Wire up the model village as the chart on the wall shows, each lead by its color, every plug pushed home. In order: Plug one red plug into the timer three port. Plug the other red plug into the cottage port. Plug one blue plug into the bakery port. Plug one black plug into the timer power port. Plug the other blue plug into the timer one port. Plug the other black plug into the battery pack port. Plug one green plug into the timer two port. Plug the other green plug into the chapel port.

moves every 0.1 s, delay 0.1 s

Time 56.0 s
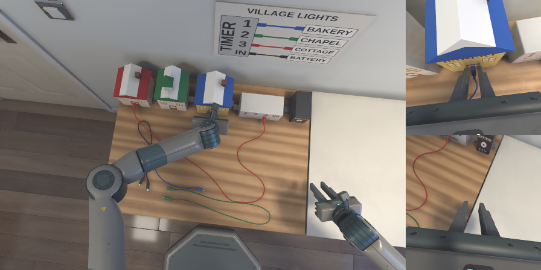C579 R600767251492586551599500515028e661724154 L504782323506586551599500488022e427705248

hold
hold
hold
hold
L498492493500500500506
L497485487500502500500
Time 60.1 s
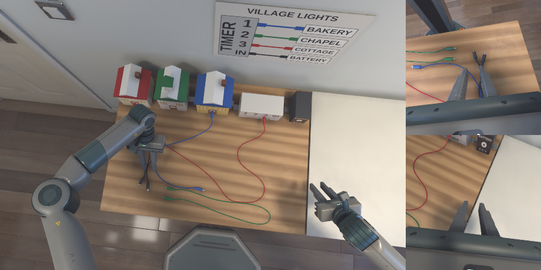C579 R600767251492586551599500515028e661724154 L442776266492584446401500516028e396698238

L485500492499518500500
L491499495
L496499497500505500500
hold
hold
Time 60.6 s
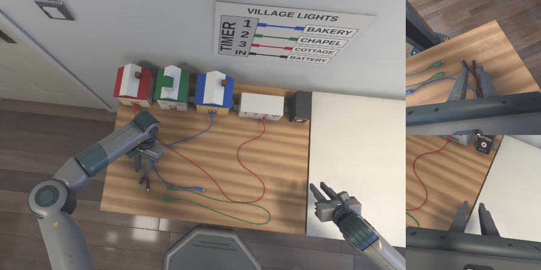C579 R600767251492586551599500515028e661724154 L436777263478584450408500540028e394697238

hold
hold
L498505496500501500493
L495512493500503500500
L492520488500506500500
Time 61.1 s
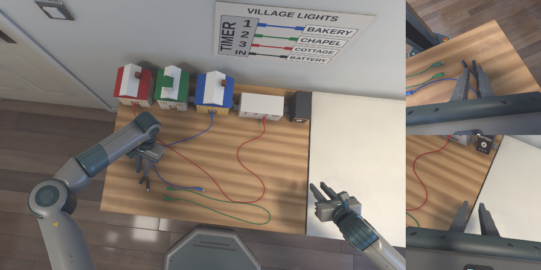C579 R600767251492586551599500515028e661724154 L436778263478584450409500541021e394697238

L491525486500507500500
L491526485
L492523486501503500500
L493518489
L496512492501501500479
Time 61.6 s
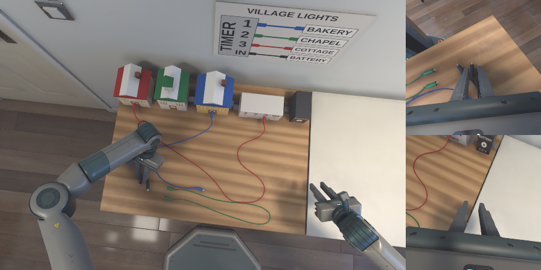C579 R600767251492586551599500515028e661724154 L433788257474584452412500548021e392702235

L498506495
L501502496
hold
hold
hold
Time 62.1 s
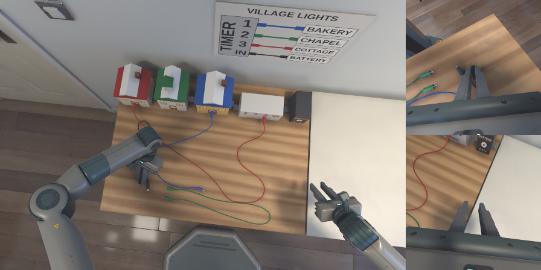C579 R600767251492586551599500515028e661724154 L432790256473584452412499548011e391703234

L501493498500498499500
L503485498500495499500
L510477500500488500500
L519474503500482501500
L530478506500475501500
L539483509500471501500e514497509
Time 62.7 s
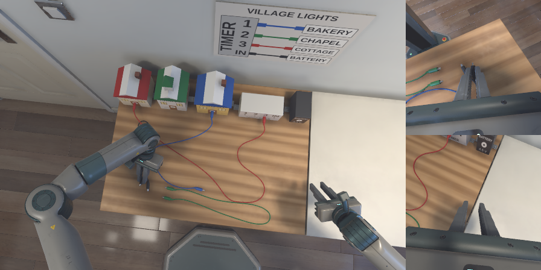C579 R600767251492586551599500515028e661724154 L435784256479584450407499537011e390701234

L544490510500468501500e517500510
L546494511500468502500
L547497511500467502500
L548498512500468502500
L548498513500467501500
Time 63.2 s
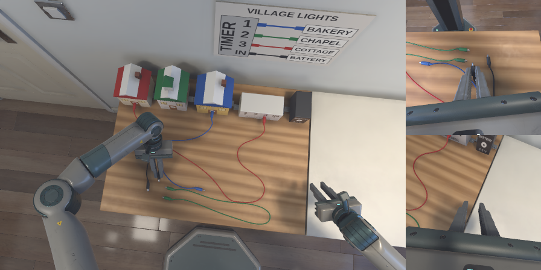C579 R600767251492586551599500515028e661724154 L454780261501583445400496492011e396701238

L548498514500467501500
L547498513500467501500
L547498514500467501500
L547498514499468501500
L547498515499468501500e508502503
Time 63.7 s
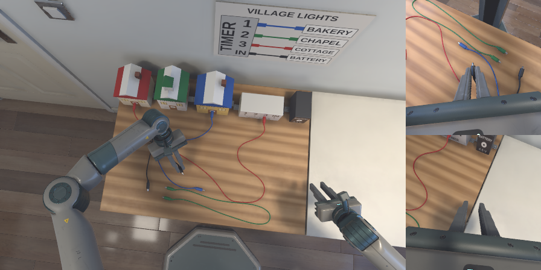C579 R600767251492586551599500515028e661724154 L475779267525584451417493445011e401703240

L547497515499467501500
L547497515499467501500
L546497515499467500500
L546497516499467500500
L545498516499467500500
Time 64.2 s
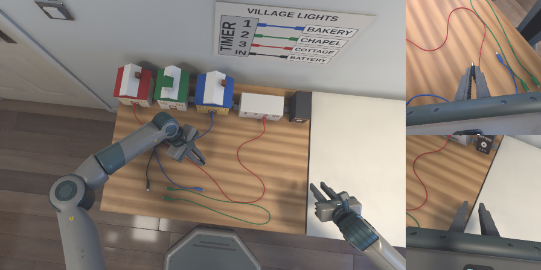C579 R600767251492586551599500515028e661724154 L496778274544584467453490413011e404704241

L545497517499467500500
L544498517499468499500
L544497516499468499500e519493509
L543498516498467499500e522490510
L543497516498467499500
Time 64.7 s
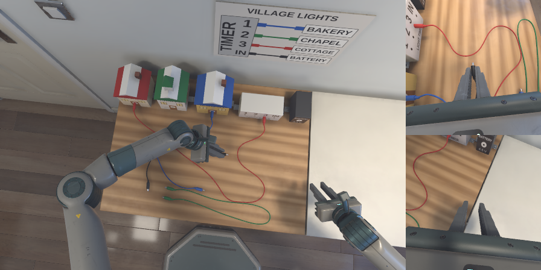C579 R600767251492586551599500515028e661724154 L516778282554583489500487401011e410703243

L542498517499467499500
L542497517499467499500
L542497517499467499500
L542497517499467499500
L541497516499467499500
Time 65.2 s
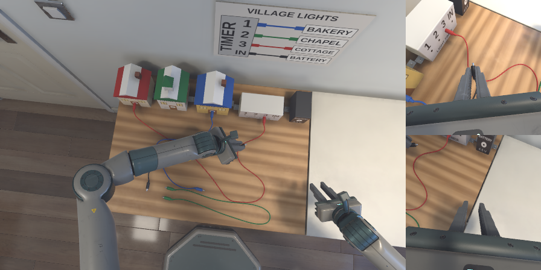C579 R600767251492586551599500515028e661724154 L537778291553583517551484416011e427698249

L541497517499467498500
L540497517499467498500
L539498517500467498500
L537499519500466498500
L536501521500467498500e565513493
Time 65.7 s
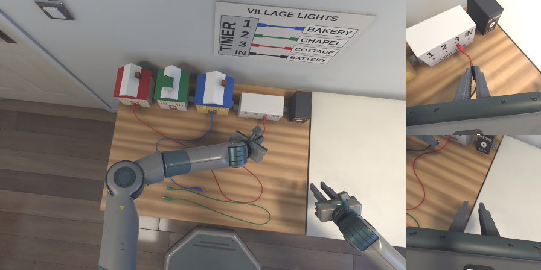C579 R600767251492586551599500515028e661724154 L553777298543583536582481446011e444701251

L530505523500470499500e564511490
L523507524501474499500e559508489
L513509522501481500500e546509489
L505510518501488500500
L500506511500494500500
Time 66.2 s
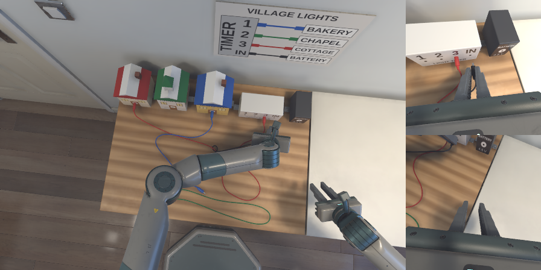C579 R600768251492586551599500515028e661724154 L567779308526582551596479484011e469705247

L498502505
L498499501500499500500
hold
L499499499
hold
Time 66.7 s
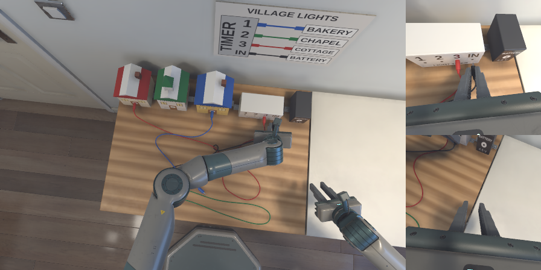C579 R600767251492586551599500515028e661724154 L567781311523582552597479489011e473706246

L499499501
L499499504
L499499506
L499499506
L499499506
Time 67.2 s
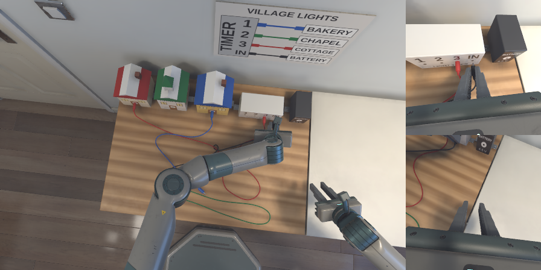C579 R600767251492586551599500515028e661724154 L567781312523582552597479489011e474706246

L499499507501500500500
L498499508
L497499511502499500500
L496499513
L496499514
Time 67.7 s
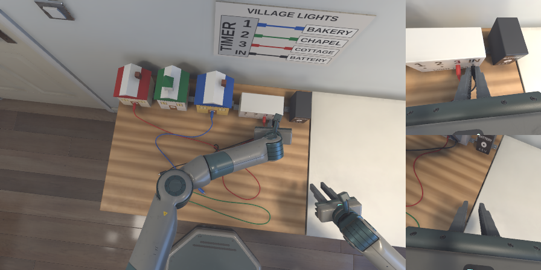C579 R600767250492586551599500515028e661724154 L567782315523582552597479489011e476707245

L495499514
L495499510
hold
hold
L496498503
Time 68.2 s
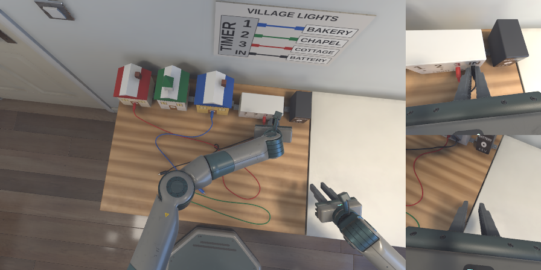C579 R600767250492586551599500515028e661724154 L567782316524583551597479489011e476707245

L498498498502499500500
L498498497
hold
hold
hold
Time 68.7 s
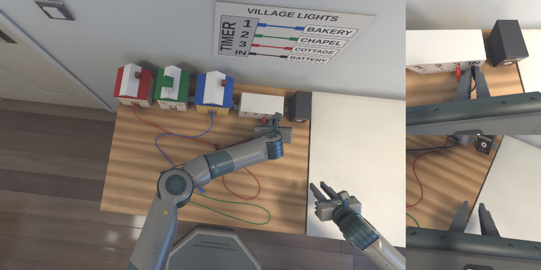C579 R600768251492586551599500515028e661724154 L567782316524582553597479489011e475707245

L498498499500500500511
L498498500
hold
L499499500
hold
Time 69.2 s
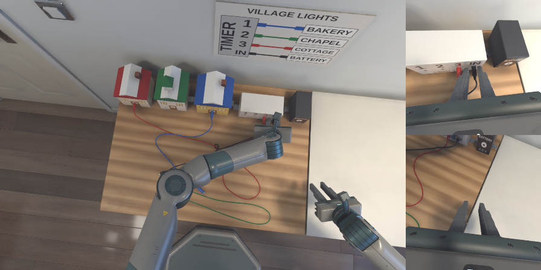C579 R600767251492586551599500515028e661724154 L567781316524582553597479489022e475707245

hold
hold
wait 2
L496493493500500500506
L492487486500502500500
L483483477500509501500
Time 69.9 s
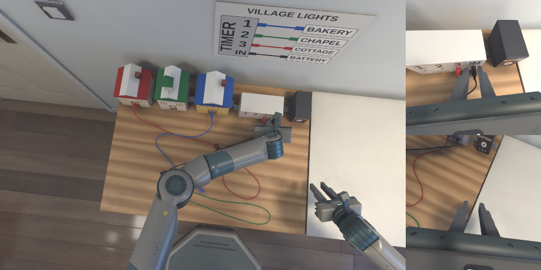C579 R600768251492586551599500515028e661724154 L567781315524582552597479489028e473706246

L473483471500517502500
R499498499500500500500 L465488468500525503500
L461493466500530503500e435486510
L460497467500532503500
R499499499 L460498468501533502500
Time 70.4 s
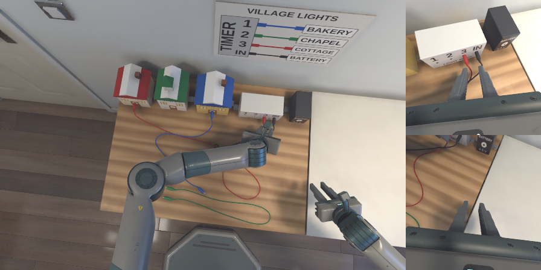C579 R600767251492586551599500515028e661724154 L556776304534582546592482464028e453702250

L460500468501533502500
L460499469501533502500
L460500469501533503500
L459500469501533502500
L459500469502533502500e458488492
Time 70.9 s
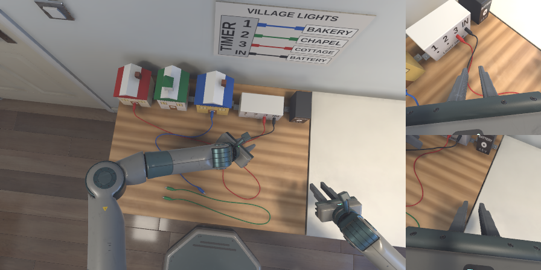C579 R600767251492586551599500515028e661724154 L539776290548583527564487425028e428696250

L459500469502532501500
L459499468502532501500
L458500468502533501500
L457500469503533501500
L457500469503533501500
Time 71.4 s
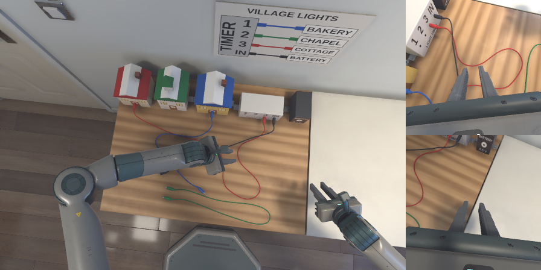C579 R600767251492586551599500515028e661724154 L522776277554584505522492403028e409693245

L457500469503533500500
L457500468502533500500
L456500468502533500500
L456500469502533499500
L458500471502531499500
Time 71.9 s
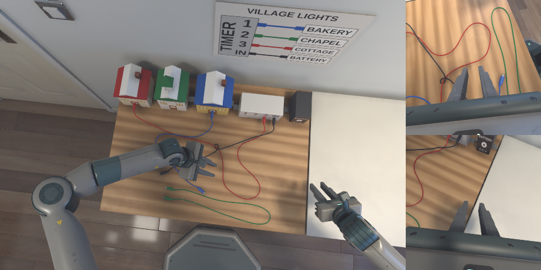C579 R600767251492586551599500515028e661724154 L503776264550585483474496404028e396696239

L461500474502529499500e486500492
L468500478502524499500
L476500483501518500500
L486499490500510500500
hold
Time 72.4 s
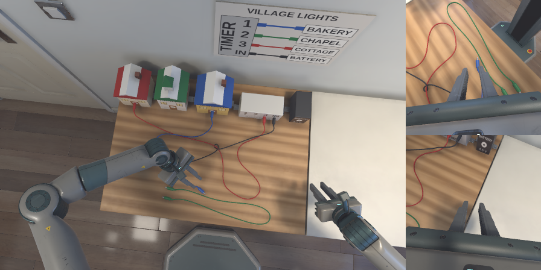C579 R600767251492586551599500515028e661724154 L488777253542585467438500421028e389696234

hold
L499500499
hold
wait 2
L503505497500501500493
L506512494
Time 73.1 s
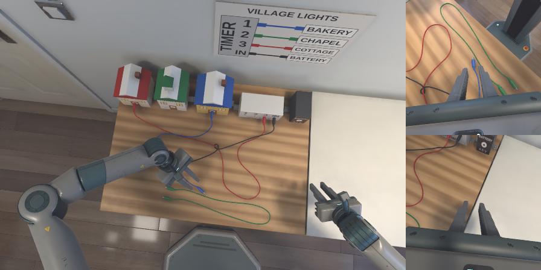C579 R600767251492586551599500515028e661724154 L486777252540585466435500424028e388696234

L510520491501502500500
L512525489
L513525489
L512523490
L509518492
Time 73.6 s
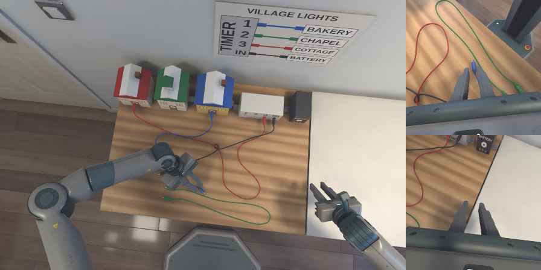C579 R600767251492586551599500515028e661724154 L491785249539585465434500425021e392701235

L505513494500500500479
L502507495
L499508492
hold
hold
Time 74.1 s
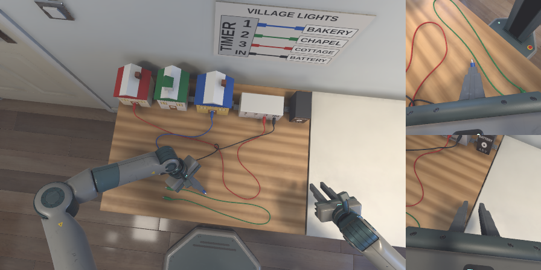C579 R600767251492586551599500515028e661724154 L493789248540585466434501425000e394704236

L500506494
hold
hold
L499500497
L498494500499501500528
L497488502
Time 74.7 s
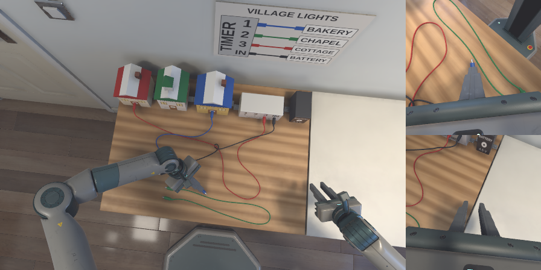C579 R600767251492586551599500515028e661724154 L493789247540585466434501425000e393704236

L496484504
L496488503
L497493501e501494502
hold
hold
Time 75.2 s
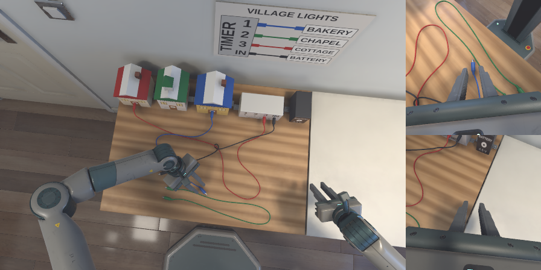C579 R600767251492586551599500515028e661724154 L492785249540585465433500426028e393701236

hold
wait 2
L501504497500502500492
L504508495500503500500
L506512493500505500500
L507513493500505500500
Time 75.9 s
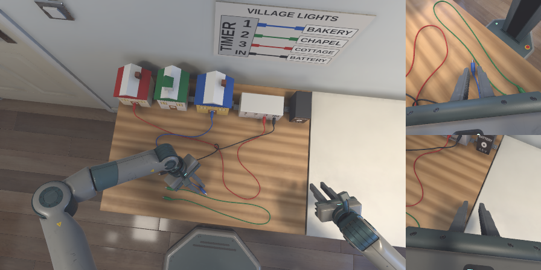C579 R600767251492586551599500515028e661724154 L493787248539585464431500427020e394702236

L506512494500505500500
L505509495
L503504496500502500500
L501501498
hold
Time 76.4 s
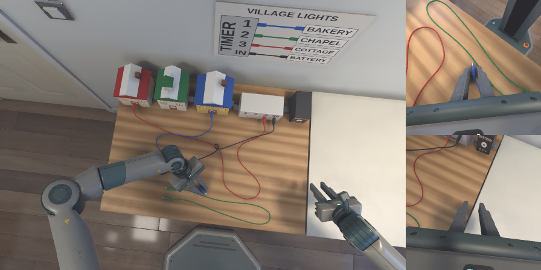C579 R600767251492586551599500515028e661724154 L495791246536585461427500431020e398705238

hold
L499500499501500500480
hold
hold
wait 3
L500492500500498500500
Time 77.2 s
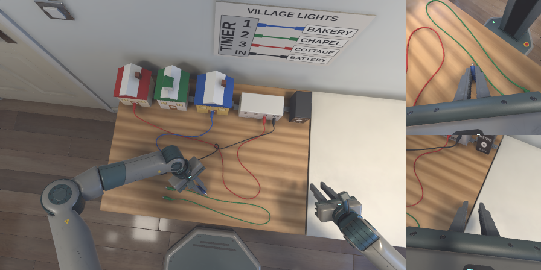C579 R600767251492586551599500515028e661724154 L495791246536585462427500431011e398705238

L501484501500495500500
L505476506500489500500
L510474511500483500500
L516477519500476500500
L520483525500472499500e500489502
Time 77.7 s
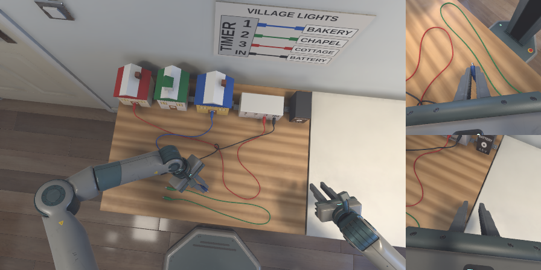C579 R600767251492586551599500515028e661724154 L497783249541585468438500421011e395701237

L523489528500469499500
L524493530500468499500
L524496530500468499500
L524497532501468499500
L523497532501469499500
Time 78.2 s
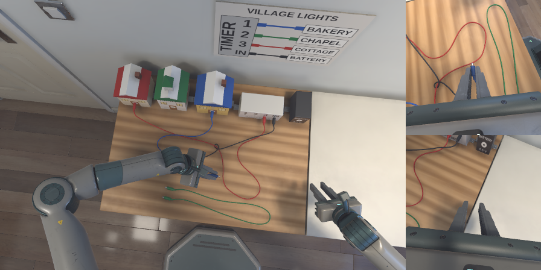C579 R600767251492586551599500515028e661724154 L507780262552585489481499402011e396697239

L523497532501468500500
L522497532500468500500
L522497531500468500500
L521497531501468499500e526505510
L521497531501468499500
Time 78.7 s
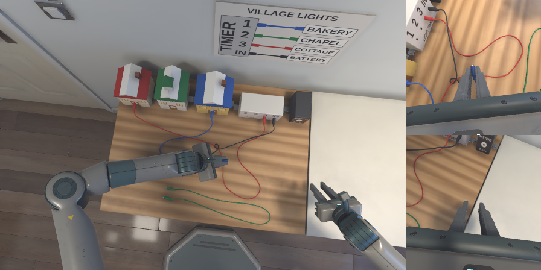C579 R600767251492586551599500515028e661724154 L517779276550585514528500404011e404696243

L520497531501468500500
L520497531500468500500
L519497531501468500500
L519497531501467500500
L518497530501467500500e548510508
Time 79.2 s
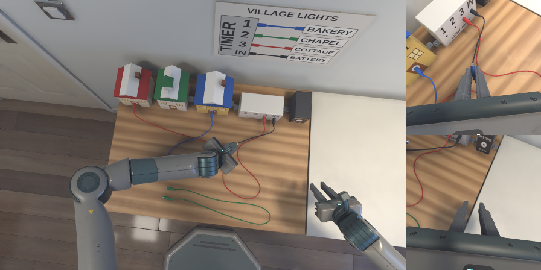C579 R600767251492586551599500515028e661724154 L527778290538585536569500427011e418701247

L518498530501468500500
L517499531501468500500
L516502532500469500500
L514505532500471500500
L511508531501475500500
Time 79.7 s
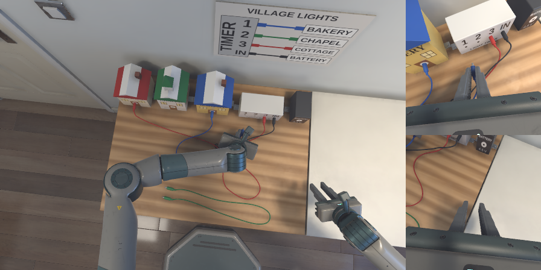C579 R600767251492586551599500515028e661724154 L535778304517585550595500467011e439705249

L506509525501482500500
L502509519501489500500
L499506511
L499503504500498500500
hold
